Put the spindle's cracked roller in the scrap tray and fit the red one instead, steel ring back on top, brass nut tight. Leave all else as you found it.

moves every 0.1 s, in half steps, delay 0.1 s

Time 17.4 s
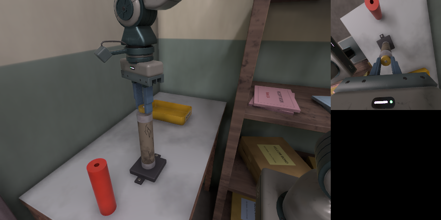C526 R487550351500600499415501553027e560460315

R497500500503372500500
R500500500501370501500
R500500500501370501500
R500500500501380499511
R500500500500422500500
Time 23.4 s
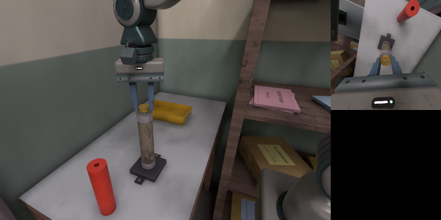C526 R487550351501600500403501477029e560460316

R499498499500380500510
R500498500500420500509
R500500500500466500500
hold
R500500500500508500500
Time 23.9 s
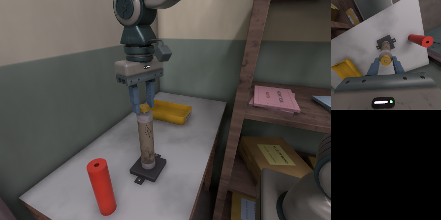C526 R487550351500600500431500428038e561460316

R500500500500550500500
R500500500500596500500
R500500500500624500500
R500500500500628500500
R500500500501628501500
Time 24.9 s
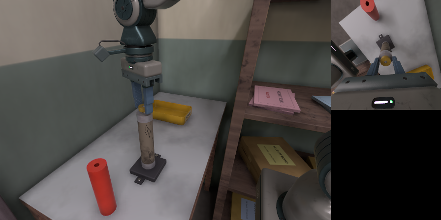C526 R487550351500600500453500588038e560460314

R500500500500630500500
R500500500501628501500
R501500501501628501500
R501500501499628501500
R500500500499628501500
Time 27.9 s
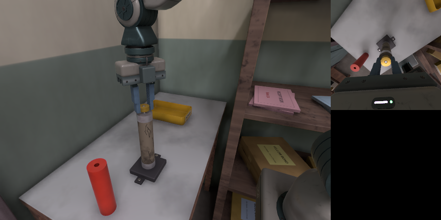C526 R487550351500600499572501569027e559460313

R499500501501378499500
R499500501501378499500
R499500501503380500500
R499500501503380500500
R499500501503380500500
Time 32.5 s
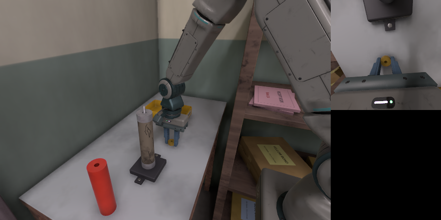C526 R506604382500600500411500545035e542476342

hold
hold
R500496500
R500486500
R499470499500502500516
R497444494500514500500
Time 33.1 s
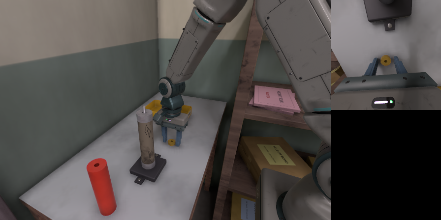C526 R506601382500600500411500545054e543474341

R492420488500526500500
R487402479500538500500
R483396474500546500500
R479394470500550500500
R479394467500550500500
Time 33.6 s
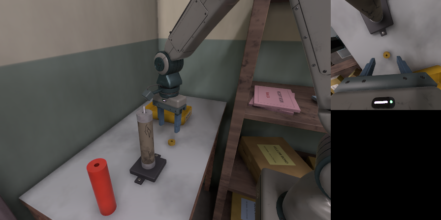C526 R503580377500600501427500569062e550467330

R476396464500548500500
R477398463500548500500
R476398461499548501500
R475398460499550501500
R472400457500550500500
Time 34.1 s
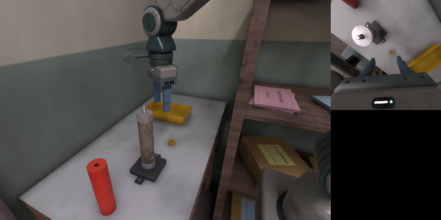C526 R497551367500600500467500594062e560460315

R470404453500548500500
R467418447500546500500
R467438447499542501500
R469484454497536500500
R475528463499534499500
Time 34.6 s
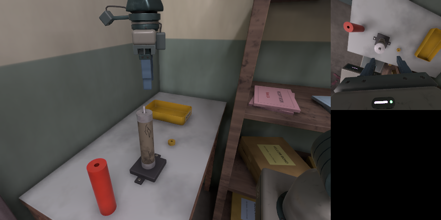C526 R489534355500600500505500600062e563459311

R484572477500538500500
R491594486501540501500
R498592496499530501500
R499572499
R500544500500504500500
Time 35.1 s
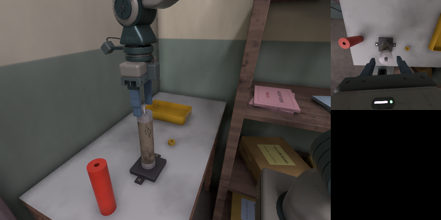C526 R487553351500600500530500595062e557461312

R501522499500500500467
R500508500
hold
hold
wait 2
R500486500
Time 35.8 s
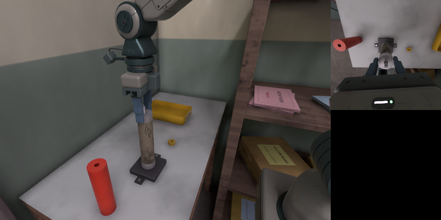C526 R487556351500600500531500595043e556461313

R500470500
R500442500
R501426501
R509426505
R519444509
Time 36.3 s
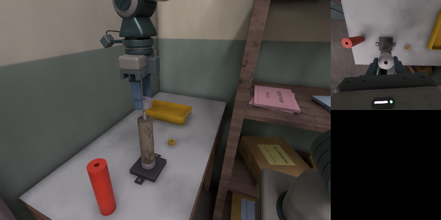C526 R487543351500600500530500595043e561460311

R535484519
R549526527
R558564532
R561582532
R558592529
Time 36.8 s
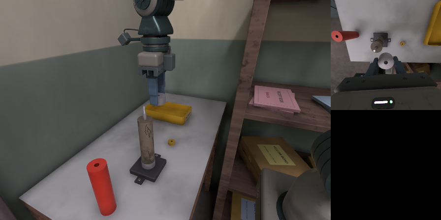C526 R499550358500600500530500595043e565459311

R553594528
R549596527
R548598525
R546598524
R542600523
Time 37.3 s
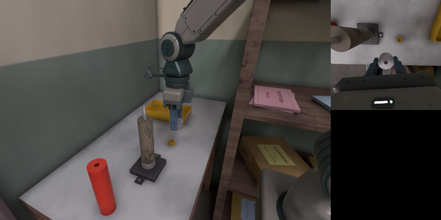C526 R512575364500600500531500595043e560461317

R538600521
R533598517
R523584510
R513566507
R506544503
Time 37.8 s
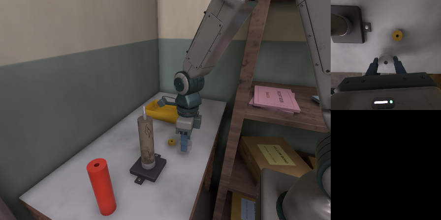C526 R519598368500600500531500595043e549467329

R501528501
R500518500
R500514500
R500508500
hold
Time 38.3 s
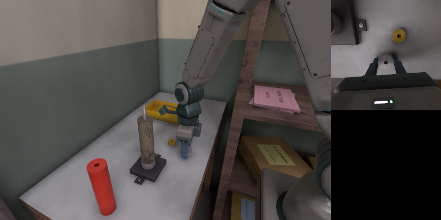C526 R519603368500600500531500595043e546469332

hold
R500500500
R500500500500500500519
hold
hold
hold
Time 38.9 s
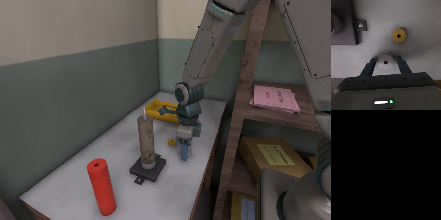C526 R519603368500600500531500595062e546469332

R500496500
R500486500
R500472500500502500500
R493452504501512501500
R485436510503524503500
R468420517503540506500
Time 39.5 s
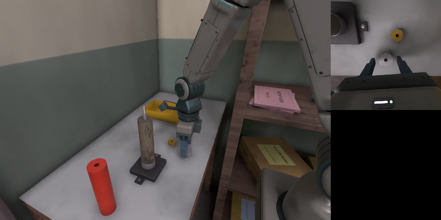C526 R518596369500600501536500593062e550466326

R453410519503552506500
R441404516504558507500
R437406507504558507500
R435408497504558507500
R433410487506558505500
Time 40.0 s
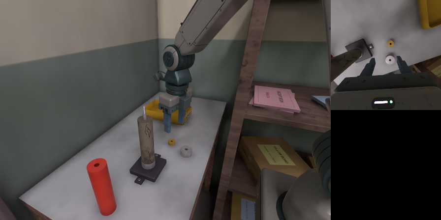C526 R505573372496600505573500568062e555462316

R433416473507558504500
R435422458507558504500
R441438440507558504500
R451458427507556504500
R471496429507552504500
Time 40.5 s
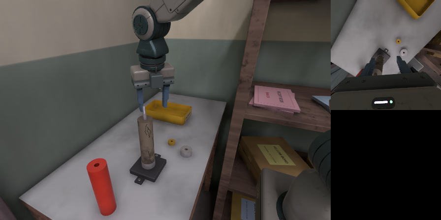C526 R489554362497599514597499524062e558460309

R488530442506544503500
R500554467503526500500
R501556487501510499500
R500540500500502500500
R500522500499500501464
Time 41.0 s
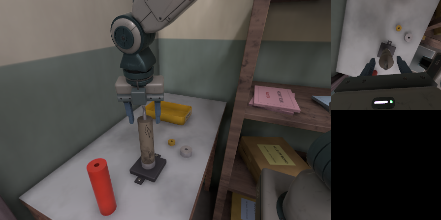C526 R487563352501598518600499499062e553461307

R500508500
R500502500500500500500
R500500500
hold
hold
